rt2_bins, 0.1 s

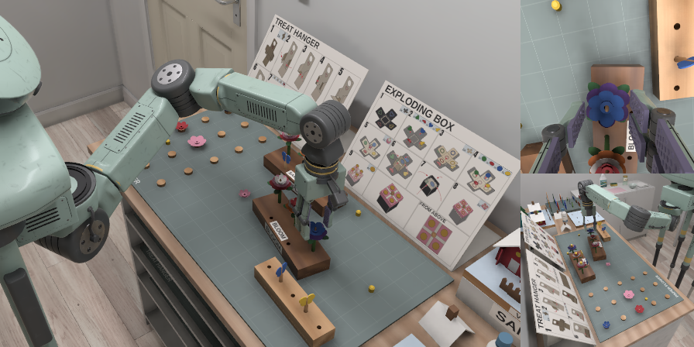R 651 -221 124, 0 -1 -100, -98 19 0, 46. Base. Camera 78 -826 955, 44 62 -65, 82 -57 1

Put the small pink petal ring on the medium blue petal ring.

0 128 128 128 128 128 128 157 128 128 128
